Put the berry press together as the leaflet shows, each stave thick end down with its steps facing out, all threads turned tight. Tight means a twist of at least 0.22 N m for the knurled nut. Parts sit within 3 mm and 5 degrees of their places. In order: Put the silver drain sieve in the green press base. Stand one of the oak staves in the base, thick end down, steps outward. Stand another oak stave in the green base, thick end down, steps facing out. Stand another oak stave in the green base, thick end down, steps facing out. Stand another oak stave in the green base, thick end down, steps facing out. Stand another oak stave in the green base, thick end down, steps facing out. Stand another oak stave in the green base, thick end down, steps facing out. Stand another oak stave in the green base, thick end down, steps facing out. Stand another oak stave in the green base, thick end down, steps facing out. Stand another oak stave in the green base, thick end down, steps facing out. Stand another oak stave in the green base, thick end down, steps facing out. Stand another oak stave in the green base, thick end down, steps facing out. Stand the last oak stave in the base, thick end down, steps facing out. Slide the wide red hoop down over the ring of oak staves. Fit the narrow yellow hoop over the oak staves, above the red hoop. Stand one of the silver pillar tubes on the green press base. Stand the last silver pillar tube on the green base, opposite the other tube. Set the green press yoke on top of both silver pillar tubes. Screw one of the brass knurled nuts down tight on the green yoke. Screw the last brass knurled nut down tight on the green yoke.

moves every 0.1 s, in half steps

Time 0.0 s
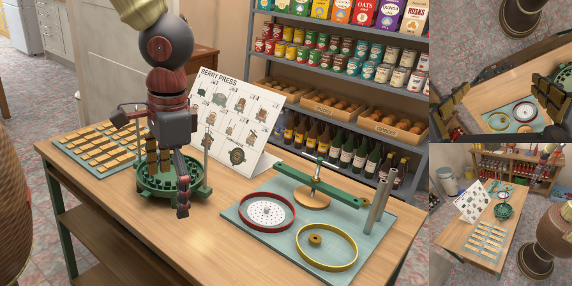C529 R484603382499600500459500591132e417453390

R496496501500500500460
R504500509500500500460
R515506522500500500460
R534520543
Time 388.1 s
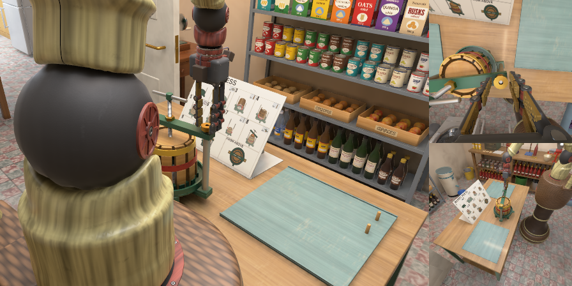C529 R500604463500600501586500449041e486459389

hold
hold
hold
hold
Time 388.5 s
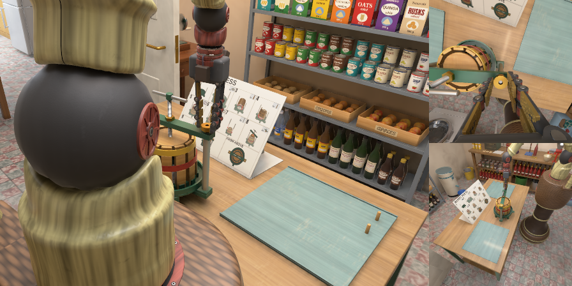C529 R500604463500600500590500457032e486459389

hold
R501498497501546502500
R501498497501592502500
R502498499500608500500
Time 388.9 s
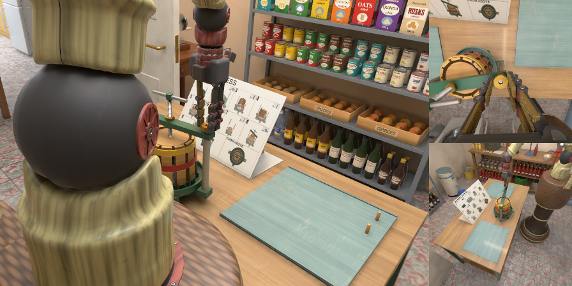C529 R500604463500600500571500430032e486459389

R502498499500610500500
R503498497500610500500
R503498497500610500500
R503498497500610500500
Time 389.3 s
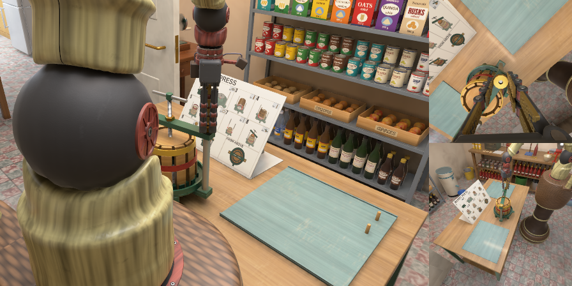C529 R500604463500600500497500400031e486459390

R500498496500610500500
R500498496500610500500
R500498496500610500500
R500498496500610500500
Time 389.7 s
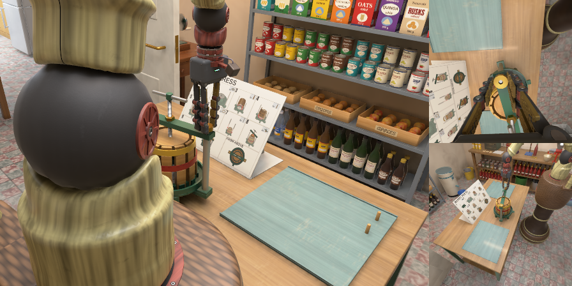C529 R501604462501600500424500435031e486459390

R500498496500608500500
R499498496500608500500
R499498496500610500500
R499498496503610501500
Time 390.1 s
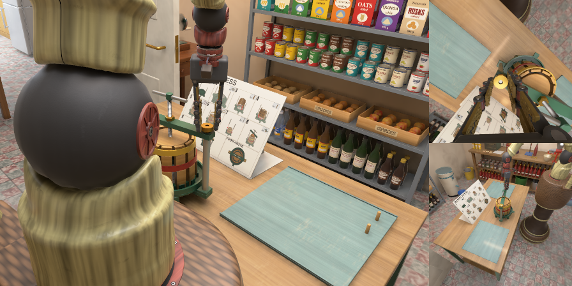C529 R501604462500600499401501512031e486459390

R499498496502608499500
R497498497500608500500
R497498497501608502500
R497498497501608502500
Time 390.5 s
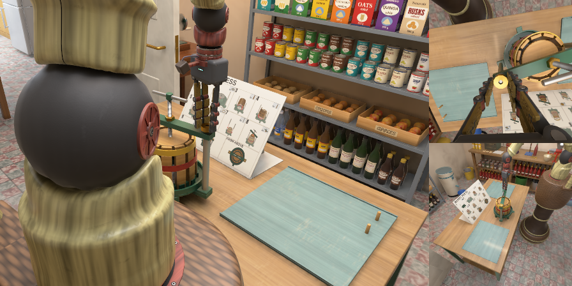C529 R500604462500600499442501581031e486459390

R497498499501608502500
R497498499501610502500
R497498499503610501500
R497498499503608501500
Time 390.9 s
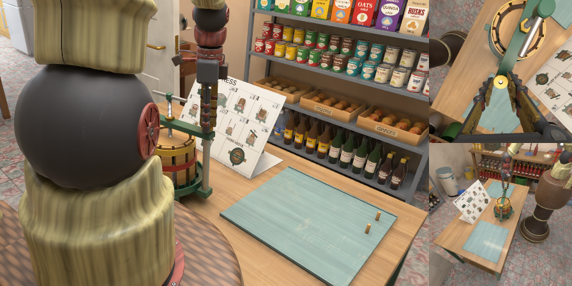C529 R500604462500600499520501598031e486459390

R498498501501608502500
R498498501503610501500
R500498500503610501510
R500498500503608501500
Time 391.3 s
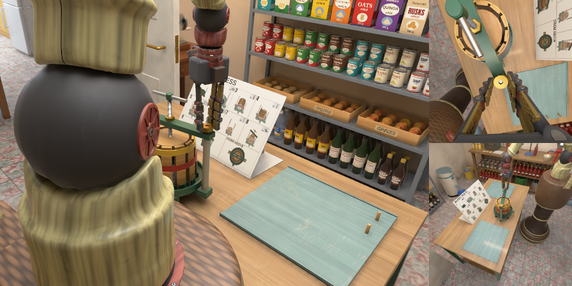C529 R500604462500600500586501551031e486460390

R500498500500600500500
R500498500500564500500
R500498500502514499500
R500496496503456501500
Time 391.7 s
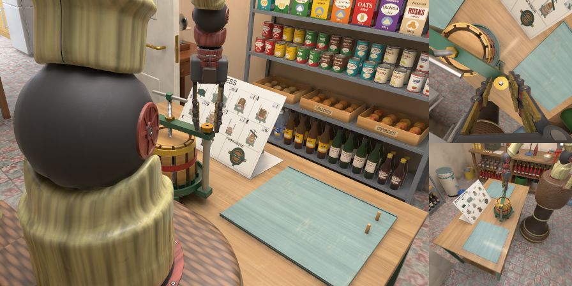C529 R500605463500600500600500507041e486460390

R500494494501414502500
R500494496500396500500
R501496497500390500500
R500498496500390500500
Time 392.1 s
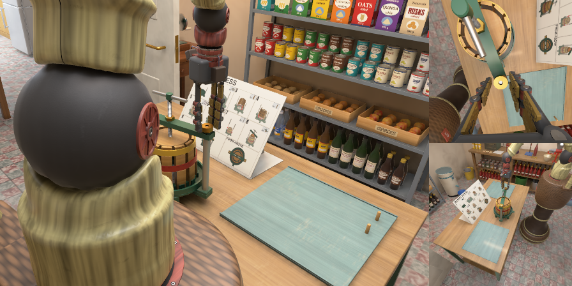C529 R500604463499600500569501572042e486460390

R500498496500392500500
R500496496502392499500
R500496496502392499500
R500496494500392500500
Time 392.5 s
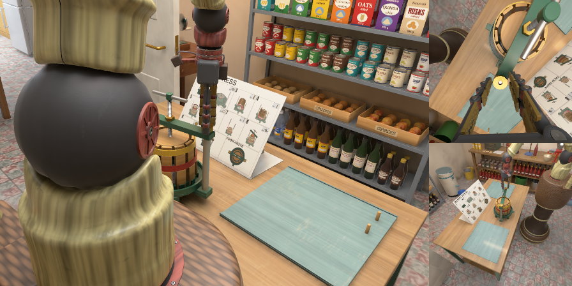C529 R500605462500600500494500600042e486459389

R500496496500392500500
R501496497500392500500
R503496497500390500500
R503496497500390500500
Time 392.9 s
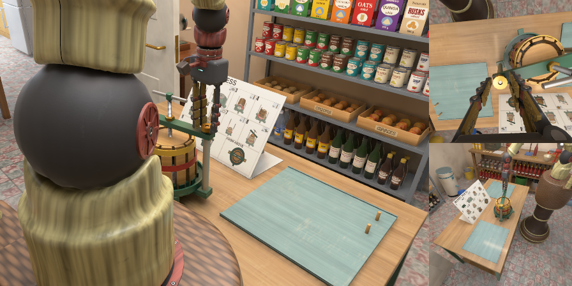C529 R500605462500600499422500563042e486459390

R503496497499392498500
R501496497501392497500
R501496497500392500500
R500496496500392500500
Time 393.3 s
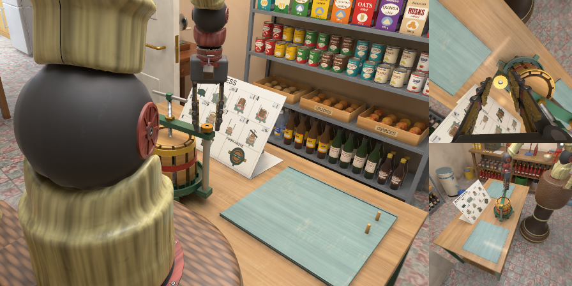C529 R500604462501600499401500485042e486459389

R501498497500392500500
R501498497500392500500
R502496499500392500500
R502496499502392499500
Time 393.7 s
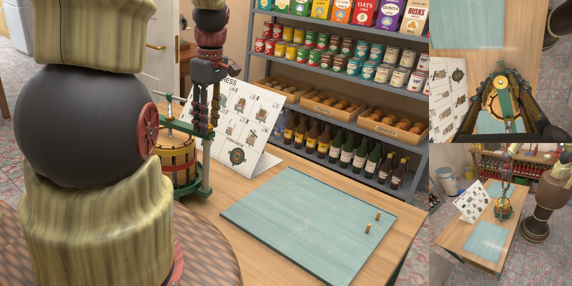C529 R501605462500600500444500417042e486459390

R501496497502392499500
R499496496500392500500
R499496498500390500500
R500496500500390500500
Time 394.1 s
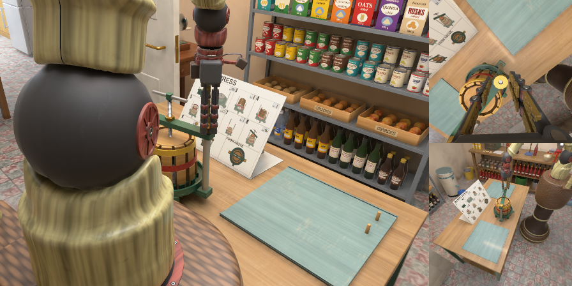C529 R501604463500600500523500403042e486459390

R499496498500392500480
R499498496500392500500
R499498496502400499500
R501496497502438499500
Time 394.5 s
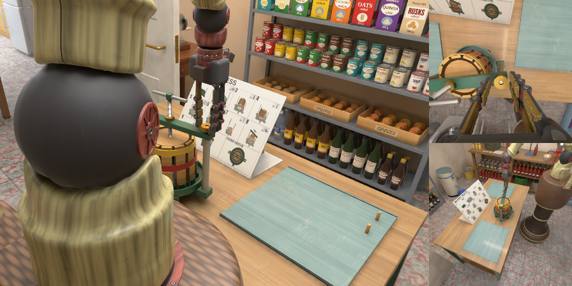C529 R500605463500600500586500449041e486459390

R501496497500478500500
hold
R499496498
hold
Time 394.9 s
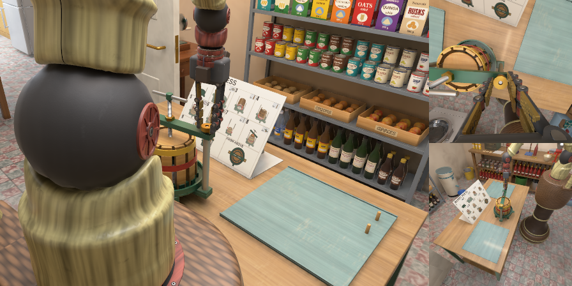C529 R501605463500600500591500458032e486460390

hold
R499496498500546500500
R499496498500594500500
R499496498500610500500
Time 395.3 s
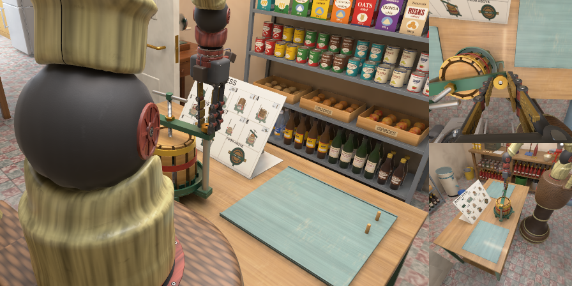C529 R501605463500600500572500430032e486460390

R499496496500610500500
R499496496502610499500
R499496496500610500500
R499496498501612502500
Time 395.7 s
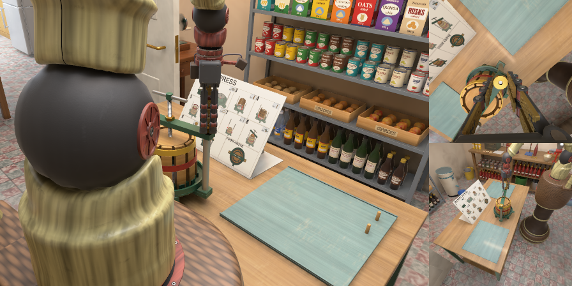C529 R501605462501600500497500400032e486459390

R499496498503612501500
R499496498503610501500
R499496498501610502500
R499496498501612502500
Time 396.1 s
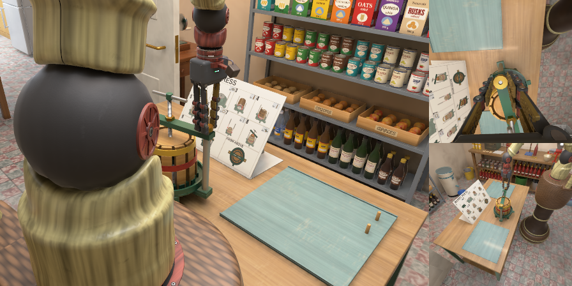C529 R501605462500600500424500435032e486460390

R499496496500610500500
R499496496500610500500
R499496496500610500500
R499496496502610499500
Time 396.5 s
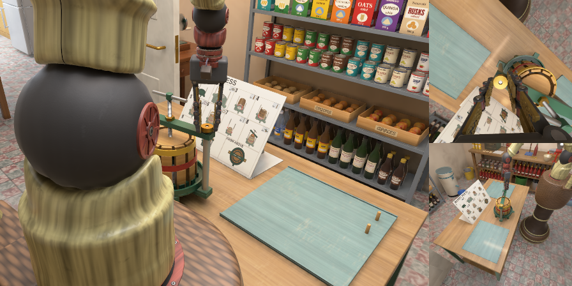C529 R500605462500600499401501513031e486460390

R499496496502608499500
R499496496501608502500
R499496498501610502500
R499496498501610502500
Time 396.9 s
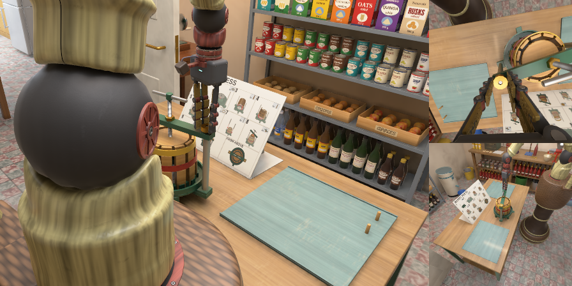C529 R500605462500600499443501582031e486460390

R499496498503608501500
R499496498503608501500
R499496498503610501500
R499496498502610499500
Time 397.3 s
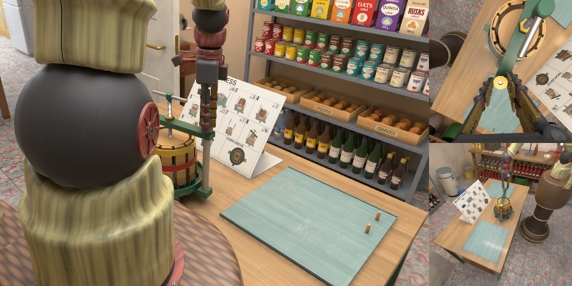C529 R500605462500600499522501598031e486460390

R499496498502608499500
R499496498502608499500
R499496498503610501510
R499496498503610501500
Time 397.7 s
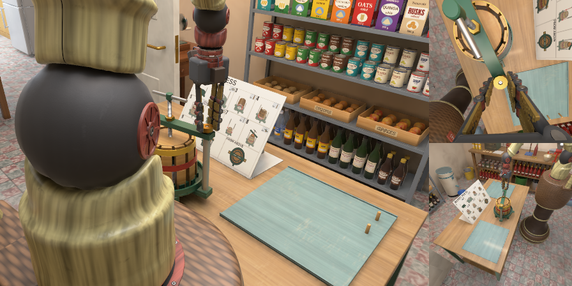C529 R500605463499600500587501550031e486460390

R499496498500600500500
R499496498500562500500
R499496496500514500500
R500496496502458499500
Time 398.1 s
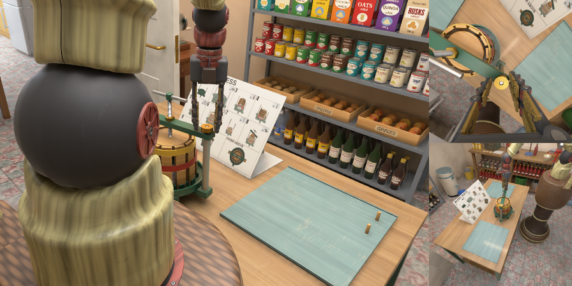C529 R500605463500600500600500506041e486460390

R502496495502414499500
R500496496500394500500
R500496496500392500500
R501498497500392500500
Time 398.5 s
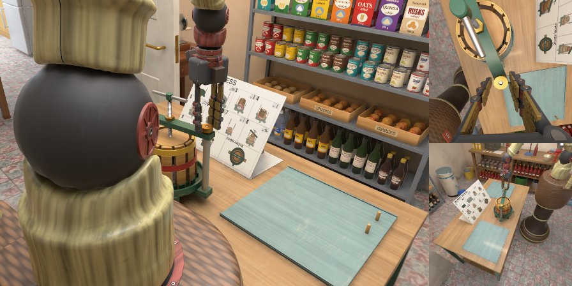C529 R500605463500600500571500571041e486460390

R500498496500392500500
R500496496500392500500
R500496496500392500500
R500496496500392500500
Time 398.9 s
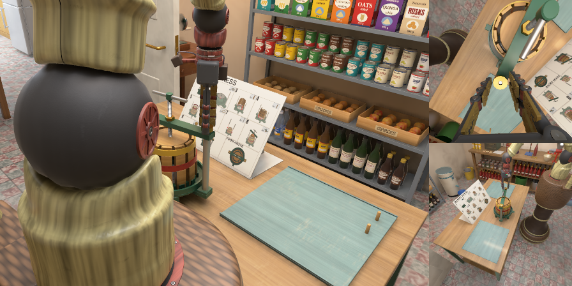C529 R500605462500600500496500600041e486460390

R500496496500392500500
R500496496500392500500
R502496495500394500500
R503496497500394500500
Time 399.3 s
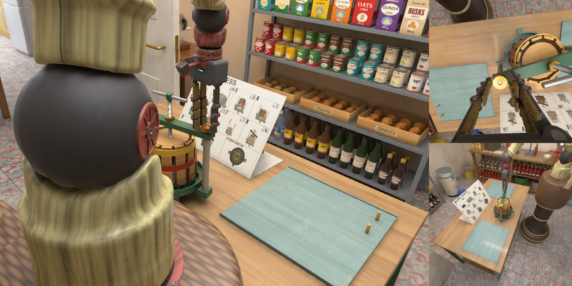C529 R500605462500600499424500565041e486460390

R503496497502392499500
R501496497502392499500
R501498497499392498500
R501496497499392498500
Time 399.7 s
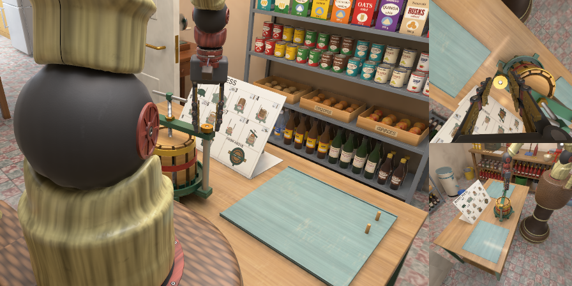C529 R500605462500600500401500489041e486460390

R501496497500392500481
R501496497500392500500
R501498497500400500500
R501496497500438500500
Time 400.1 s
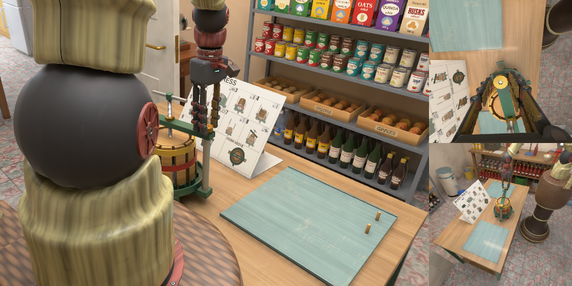C529 R501605462500600500439500421041e486460390

R501496497
hold
hold
R501496497502500499500
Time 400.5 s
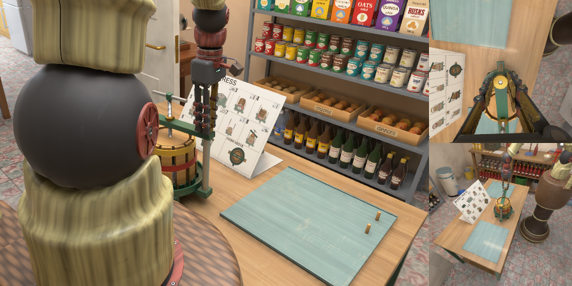C529 R501605462500600499446500416031e486460390

hold
hold
R501498497502548499500
R501498497503596501500
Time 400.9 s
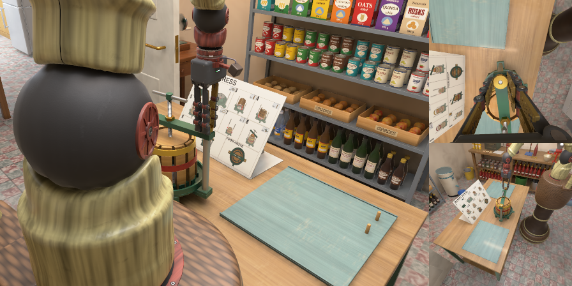C529 R501605462501600500435500424031e486460390

R501498497503610501500
R501498497500612500500
R499498496500612500500
R499498496500612500500
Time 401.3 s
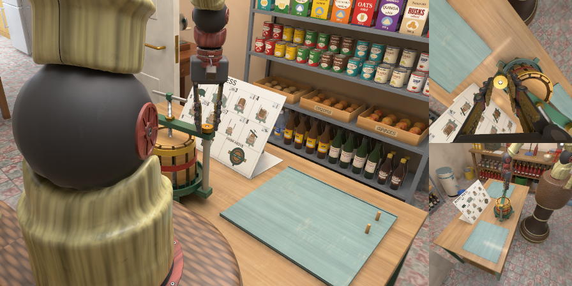C529 R500605462500600499400500499031e486460390

R499498496500614500500
R499498496502614499500
R499498496502612499500
R499498498500612500500
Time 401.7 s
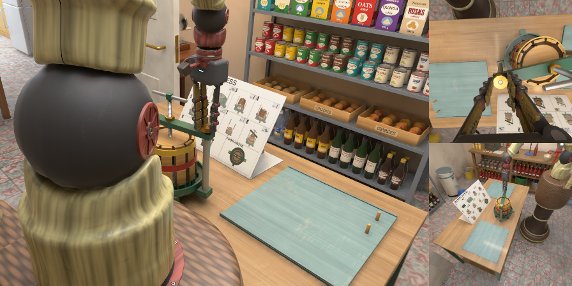C529 R500605462500600499434501575031e486460390

R499498498501612502500
R499498498501606502500
R499498498500574500500
R499496498500540500500
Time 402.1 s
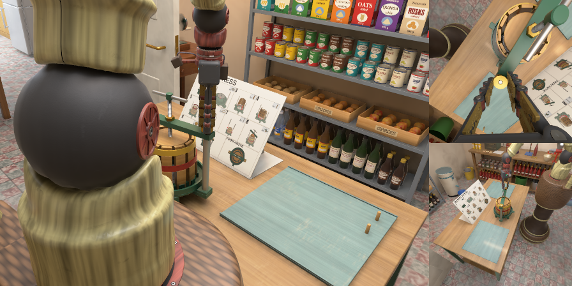C529 R500605462500600499500501600031e486460390

R499496498502524499500
R499496498502520499500
R499496498501514502500
R499496498501510502500
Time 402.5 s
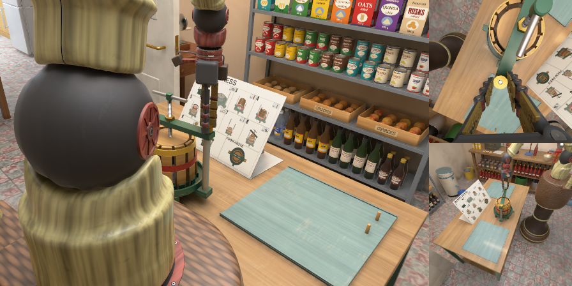C529 R500605462500600499515501599031e486460390

R499496498500510500500
R499496498500508500500
R499496496500508500500
R499496496503508501500
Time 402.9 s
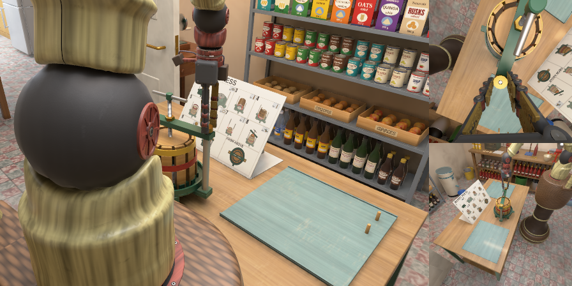C529 R500605462500600499520501598031e486460390

R499496498503508501500
R501496497500498500500
hold
hold
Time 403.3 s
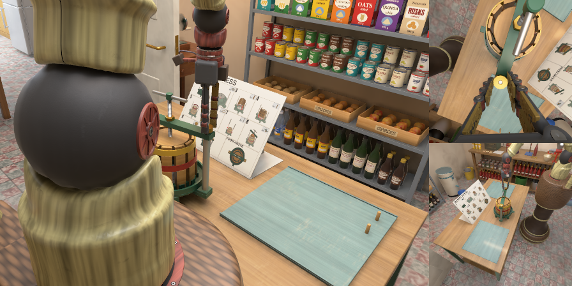C529 R500605462500600499521501598031e486460390

hold
hold
R500496496500498500515
hold
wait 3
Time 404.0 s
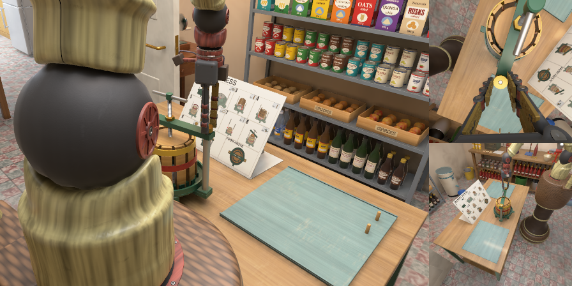C529 R500605462500600499520501598034e486460390

hold
hold
hold
R499490498
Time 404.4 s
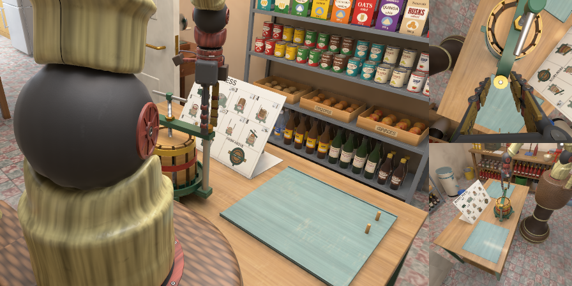C529 R500605462500600499520501598046e486460390

R501480497
R498466494500498500500
R494450490500492500500
R483436479500478500524
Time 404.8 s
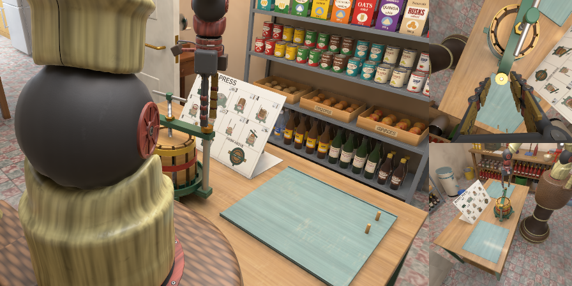C529 R499597462500600500515500599046e485456386

R468430463500462500500
R457430450500450500500
R449432442500442500500
R449438441498442501500
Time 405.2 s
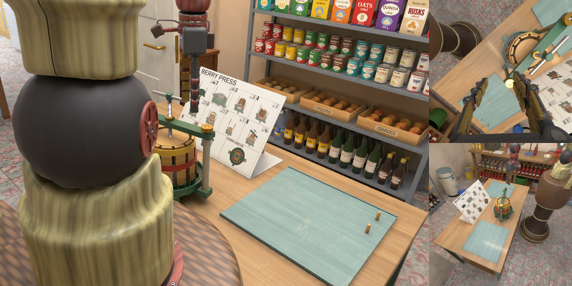C529 R489582451501600500476500597064e479446372

R452444444498448501500
R460454453498460501500
R474468467498476501500
R486482482498490501500
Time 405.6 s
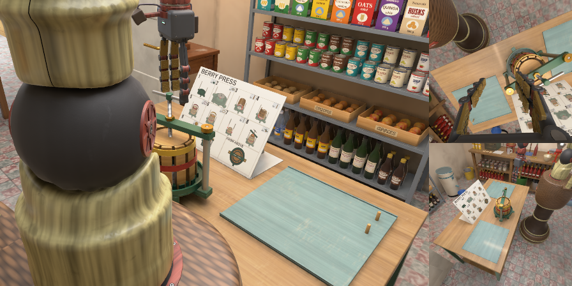C529 R482574442501600501453500588070e475440359

hold
hold
R501498497498500501500
R500496496
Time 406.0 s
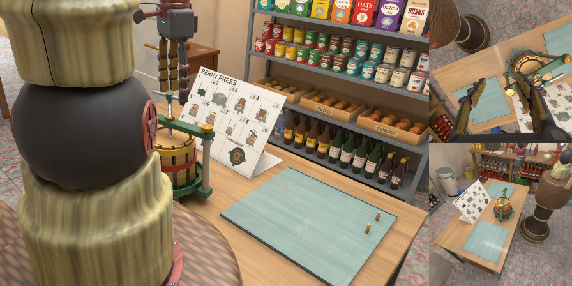C529 R482574442500600499452501588070e475440359

hold
hold
hold
hold
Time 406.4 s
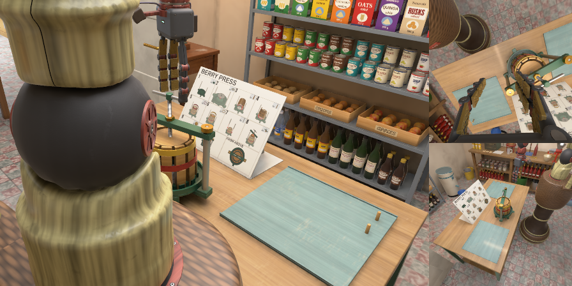C529 R482574442500600499452501588070e475440359

hold
hold
hold
hold
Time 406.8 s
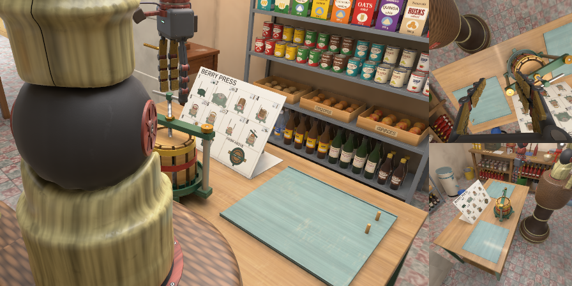C529 R482574442500600499452501588070e475440359

hold
hold
hold
hold
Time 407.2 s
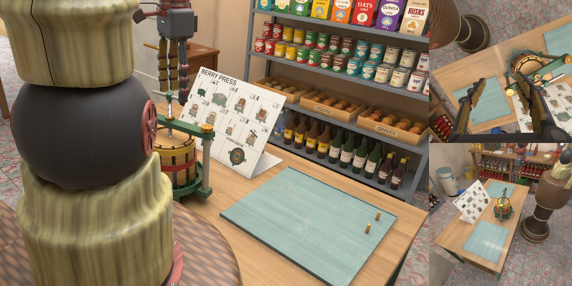C529 R482574442500600499452501588070e475440359

done
